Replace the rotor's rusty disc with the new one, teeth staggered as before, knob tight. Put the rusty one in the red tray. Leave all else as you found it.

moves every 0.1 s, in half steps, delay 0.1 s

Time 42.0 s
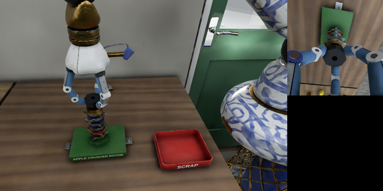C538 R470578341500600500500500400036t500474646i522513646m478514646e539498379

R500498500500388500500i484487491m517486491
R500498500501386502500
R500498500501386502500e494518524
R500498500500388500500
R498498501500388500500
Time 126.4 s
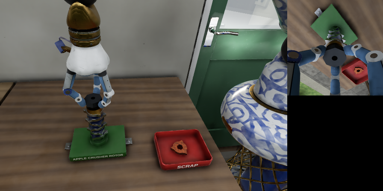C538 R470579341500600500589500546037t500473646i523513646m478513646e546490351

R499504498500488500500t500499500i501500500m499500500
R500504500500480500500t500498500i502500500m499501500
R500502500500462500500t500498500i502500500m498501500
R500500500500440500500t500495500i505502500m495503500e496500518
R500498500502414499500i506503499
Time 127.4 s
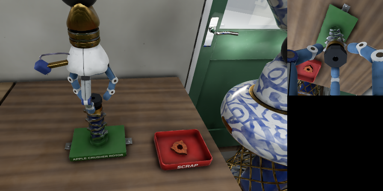C538 R470579341500600501473500596052t500467646i530517647m471517646e544490359

R499500503500384500500
R499500503500384500500
R500500500500384500500
R501500497500384500500
R500498500500386500500
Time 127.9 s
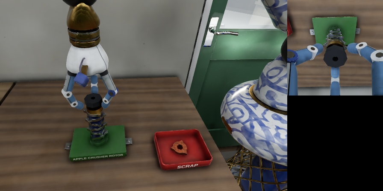C538 R469579341500600500401500517052t500466646i530517646m471517646e543491366

R500498500500386500500
R500500500500384500500e491512529
R500500500500384500500
R500498500500386500500
R500500500502386499500
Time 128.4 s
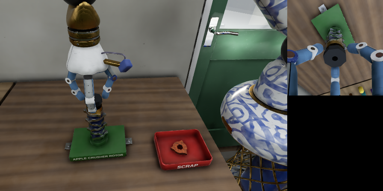C538 R469579341500600500441500420052t500466646i530517646m471517646e541494373

R500500500502384499500
R501500502500384500500e491516529
R501500502500384500500
R498498501500384500500
R499498498500384500500
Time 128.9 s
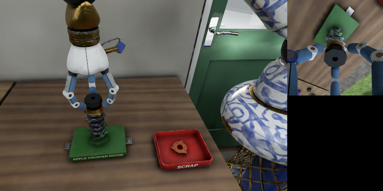C538 R469579341501600500546500411052t500466646i530517646m471517646e539498379

R500500500501386502500
R501500502501386502500e494520524
R500500500500392500500
R500500500500434500500
R500500500500478500500
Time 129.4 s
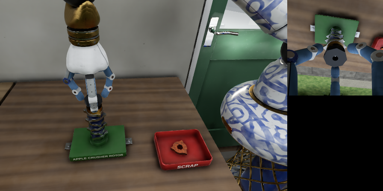C538 R469579341500600500599500486052t500466646i530517646m471517646e537503384

hold
hold
R500500500500502500500t500502500i498499500m502498500
R502498499500504500500t500505500i496498500m504497500
R502498499500506500500i496498500
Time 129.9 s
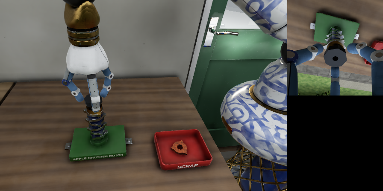C538 R469579341500600500599500486048t500468646i528516646m473516646e537503384

R500500500500506500500t500505500i496498500m504498500
R500500500500504500500t500504500i496498500m504498500
R500500500500506500500t500504500i496498500m504498500
R500500500500510500500t500501500i499499500m501500500
R500500500500518500500t500506498i493496497m508495497
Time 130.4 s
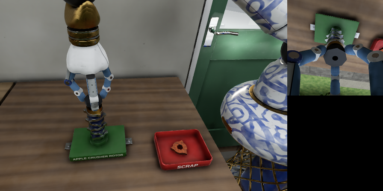C538 R469578341500600500598500479040t500473647i525514647m476514647e537502383

R500500500500538500500t500511495i485492493m514491493
R501500502500558500500t500515493i480490490m519487490
R500500500500584500500i482490492m518488491
R500498500500604500500m517488491
R500498500500612500500e505486485
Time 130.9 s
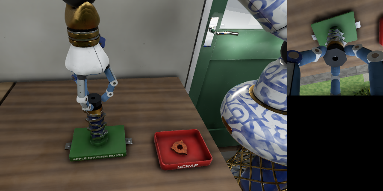C538 R469579341500600500565500424036t500475646i523513646m478514646e539499380

R500498500500614500500
R500498500500616500500t500514495m516487492
R500498500500616500500
R500498500498616501500
R501498502498614501500
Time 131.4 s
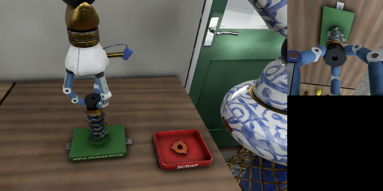C538 R469579341500600500461500408036t500474646i523513646m478513646e541495374

R500498500499614498500
R500498500499616498500e504492482
R500498500500616500500
R500500500500614500500
R500498500500614500500
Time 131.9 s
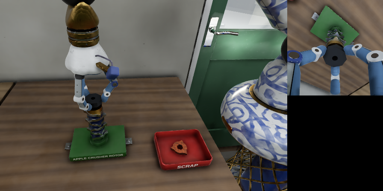C538 R469579341501600500400501493036t500474646i523513646m478513646e542492368

R500498500500616500500
R500500500500616500500
R500500500500614500500
R500498500500614500500e508494482
R500500500501614502500
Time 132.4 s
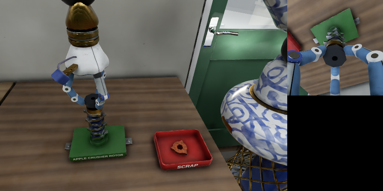C538 R469579341501600500449501586036t500474646i522513646m477513646e543491361

R500500500501616502500
R500500500500616500500
R500500500500614500500
R500500500500614500500
R500500500500616500500
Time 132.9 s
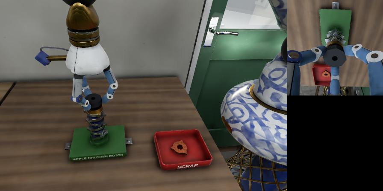C538 R469579342500600500554500584036t500474646i522513646m477513646e545490354

R500500500500608500500t500515494m516487491e502502482
R500500500500566500500
hold
hold
hold
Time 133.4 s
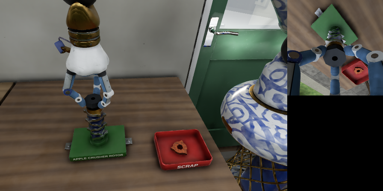C538 R469579342500600500589500546036t500474646i522513646m477513646e546490352

Rt500508497i492495497m509493496
R498498501500496500500t500501500i500499500m501500500
R498500501500490500500t500499500i501500500m499500500
R500500500500480500500t500498500i501500500m499501500
R500500500500462500500t500498500i502500500m499501500
R500500500500442500500t500497500i503500500m498501500
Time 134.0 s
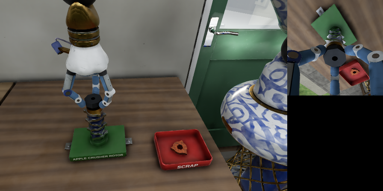C538 R469579342500600500579500561041t500472646i524515646m475514647e545490353

R500500500500416500500t500495500i505502500m496503500
R500498500500394500500
R500498500501386502500t500497500
R500500500501384502500
R500500500500384500500
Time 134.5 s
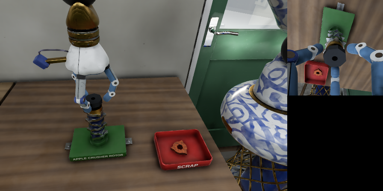C538 R469579341500600500494500600051t500466647i529517646m471517647e545490358

R500500500500384500500e492504531
R500498500500384500500
R501498502500386500500
R500500500500386500500
R500500500500384500500
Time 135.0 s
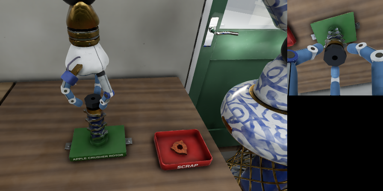C538 R469579341500600500408500539051t500466647i529517646m471517647e543491365

R500500500500384500500
R500500500500384500500e493510528
R500500500500384500500
R501498502501386502500
R500498500501386502500
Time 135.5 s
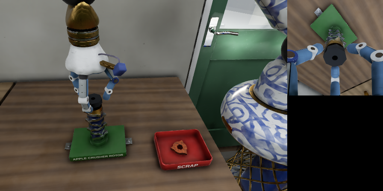C538 R469579341500600500424500435051t500466647i529517646m471517647e541493372

R502500499500384500500e491516527
R500500500502384499500
R501500502502384499500
R500500500500384500500
R500500500500386500500
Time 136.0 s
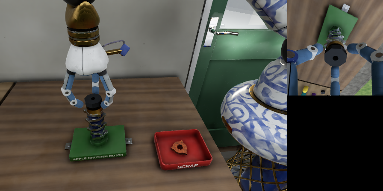C538 R469579341500600500526500403051t500466647i529517646m471517647e539497378

R500500500500386500500e492520524
R501500497500384500500
R501500502500384500500
R500498500500394500500
R500498500501434502500
